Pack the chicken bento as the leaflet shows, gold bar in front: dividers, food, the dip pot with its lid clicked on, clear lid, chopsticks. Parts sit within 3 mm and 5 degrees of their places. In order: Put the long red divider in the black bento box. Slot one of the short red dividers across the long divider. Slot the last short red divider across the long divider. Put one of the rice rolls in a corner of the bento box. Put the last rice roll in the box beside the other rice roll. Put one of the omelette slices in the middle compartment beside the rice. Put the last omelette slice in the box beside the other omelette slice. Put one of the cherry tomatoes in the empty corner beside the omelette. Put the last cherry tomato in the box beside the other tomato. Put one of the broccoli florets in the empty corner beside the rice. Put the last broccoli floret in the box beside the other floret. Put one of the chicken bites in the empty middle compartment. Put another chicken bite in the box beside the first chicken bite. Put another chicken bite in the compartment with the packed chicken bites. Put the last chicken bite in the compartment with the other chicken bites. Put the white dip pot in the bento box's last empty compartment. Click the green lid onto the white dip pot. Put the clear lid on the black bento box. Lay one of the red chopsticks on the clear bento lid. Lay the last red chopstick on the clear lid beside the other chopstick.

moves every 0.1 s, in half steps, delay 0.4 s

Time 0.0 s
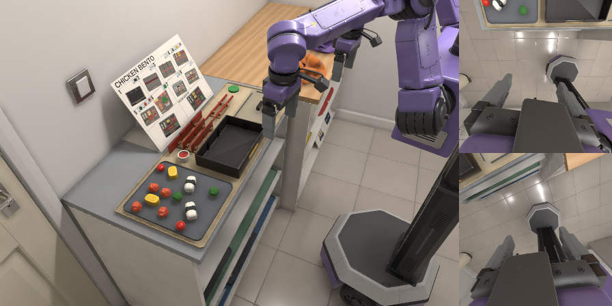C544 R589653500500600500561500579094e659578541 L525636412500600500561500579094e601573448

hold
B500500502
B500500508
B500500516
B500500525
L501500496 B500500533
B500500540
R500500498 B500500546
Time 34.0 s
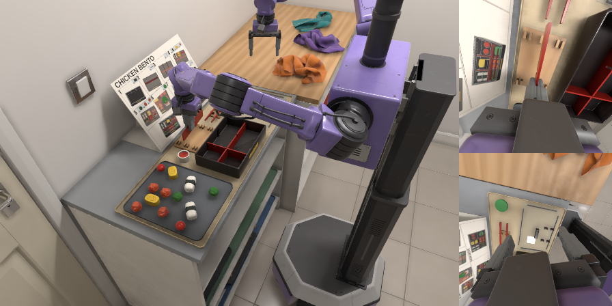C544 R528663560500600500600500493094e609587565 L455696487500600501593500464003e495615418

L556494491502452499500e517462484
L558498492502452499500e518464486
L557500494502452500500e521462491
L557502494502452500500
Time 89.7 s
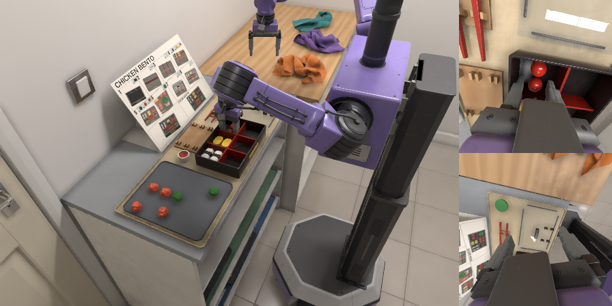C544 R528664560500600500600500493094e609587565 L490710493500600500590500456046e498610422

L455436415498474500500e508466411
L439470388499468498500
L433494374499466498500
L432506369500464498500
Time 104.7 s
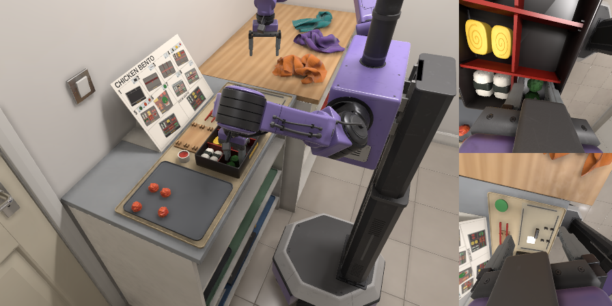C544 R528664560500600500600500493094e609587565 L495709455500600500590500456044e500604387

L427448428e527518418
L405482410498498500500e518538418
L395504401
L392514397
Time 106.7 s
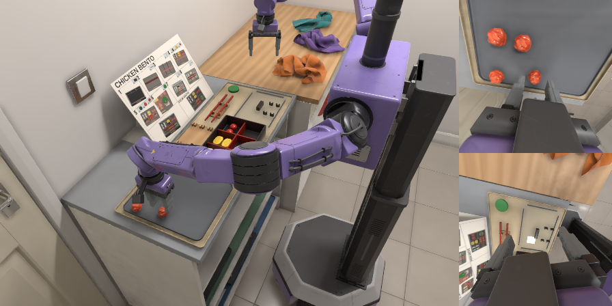C544 R527663560500600500600500493094e609587565 L439703402500600500590500457044e507620361

L500516500
L500530500
L500538500
L498536500
L498528500
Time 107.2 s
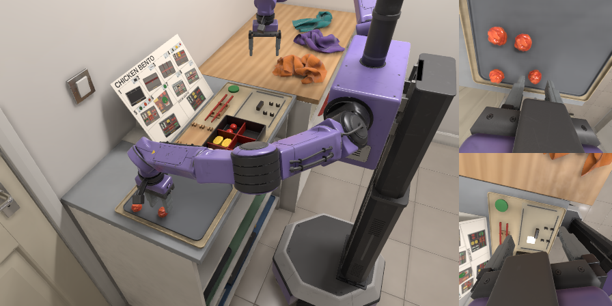C544 R528663560500600500600500493094e609587565 L439703402500600500591500458044e507620361

L500518500
hold
hold
L500500500
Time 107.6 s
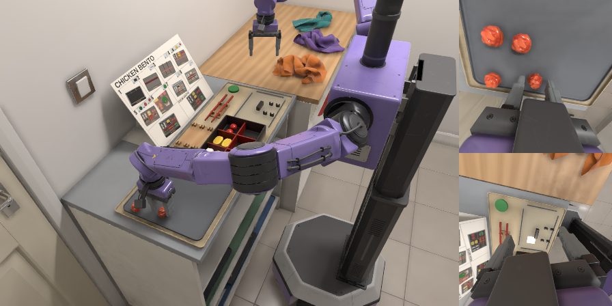C544 R528663560500600500600500493094e609587565 L439708402500600500591500458044e505621362

hold
hold
L500500500498500500481
hold
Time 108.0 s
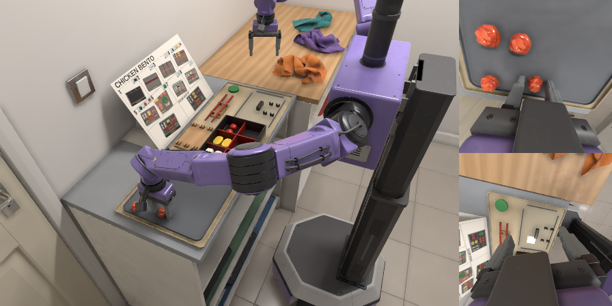C544 R528663560500600500600500493094e609587565 L439711402500600500591500458044e505622362

hold
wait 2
L500500500500500500496
L500486500
L500462500
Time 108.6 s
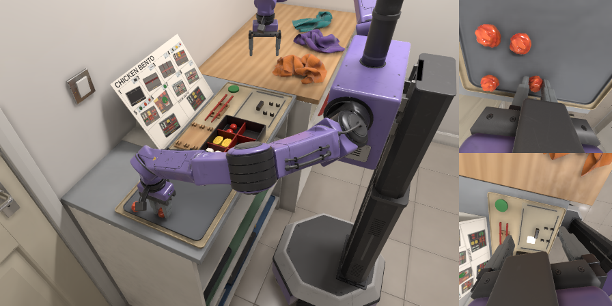C544 R528664560500600500600500493094e609587565 L439711402500600499591500458028e505621363

L506432508502500500500
L518408519503502505500e527478474
L537406540502502507500e533478469
L560422565504502507500
L578448585504500507500
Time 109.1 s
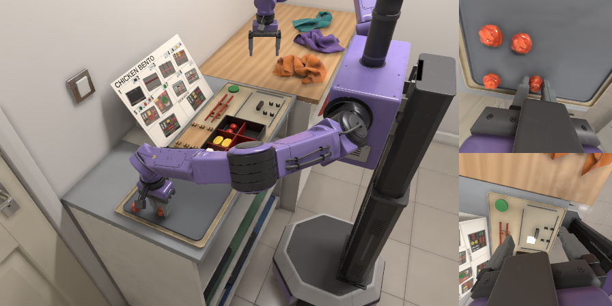C544 R527664560500600500600500493094e609587565 L439707402500600500591500458027e505621362

L589472597504500507500
L594488604504500509500
L597496605504502509500e501478511
L597500605506502508500
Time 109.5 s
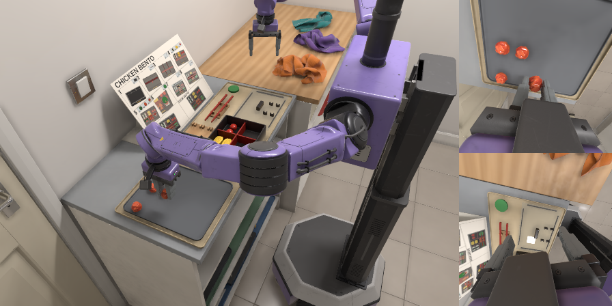C544 R528663560500600500600500493094e609587565 L445694409496600502590504457027e510617358

L597502605506500508500
L597502605506500508500
L597502607506500510500e482456557
L599504607506502510500
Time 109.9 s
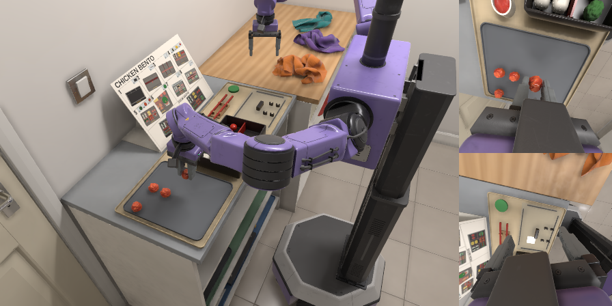C544 R528664560500600500600500493094e609587565 L460691425490599503590510457027e512613358

L599504607506502508500
L597506605506502508500
L595510600506502508500e483454601
L585516589506502508500e485464599
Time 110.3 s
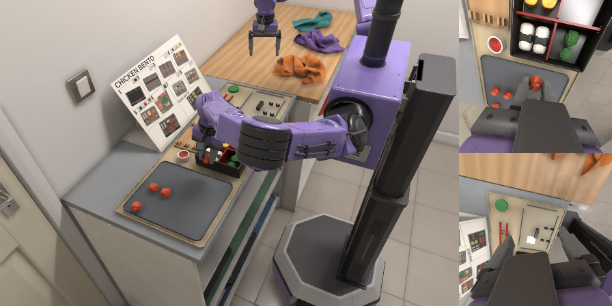C544 R528663560500600500600500493094e609587565 L475691442485599506589516457027e510607364

L570518573e488476588
L549516551e492486564
L530510530504500501500
hold
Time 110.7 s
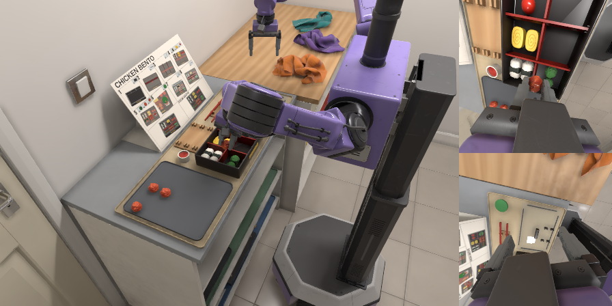C544 R528663560500600500600500493094e609587565 L490692458480598508588522457027e507598379

hold
hold
hold
L500510500
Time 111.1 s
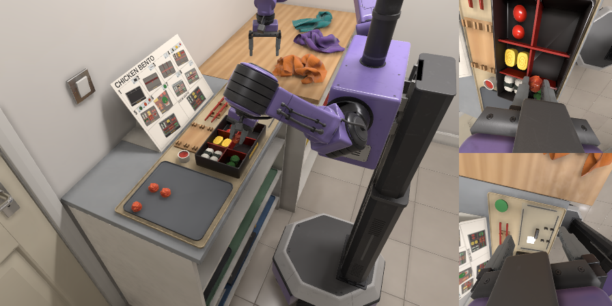C544 R528664560500600500600500493094e609587565 L498695467478597510587524457027e506595391

L498520501
L498532500
L498538500
L500542500
L500542500
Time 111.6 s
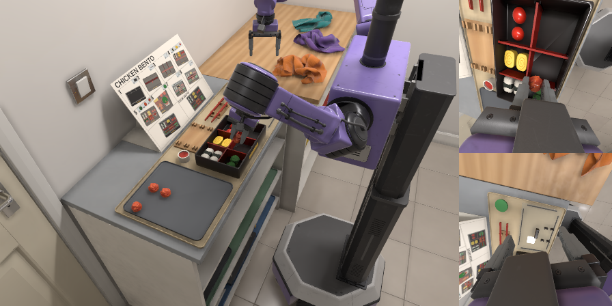C544 R528663560500600500600500493094e609587565 L498695467478597511587525458027e505595391

L500540500e484518521
L500538500e485520517
L498534501e485520517
L498530501e490516516
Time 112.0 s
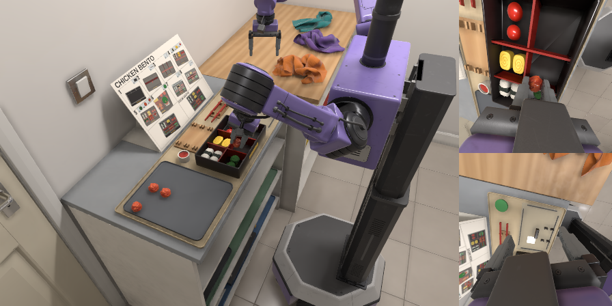C544 R528663560500600500600500493094e609587565 L498701467478597511587524458027e504597394

L498520501e493512511
Le497506505
hold
hold
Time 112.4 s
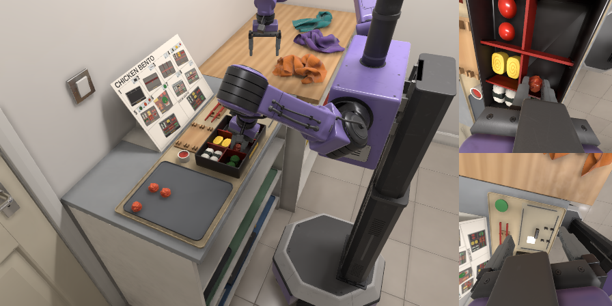C544 R528664560500600500600500493094e609587565 L497707467478597511587524458027e501599398

hold
L500500500500500500510
L500500500500500500503
L500496500
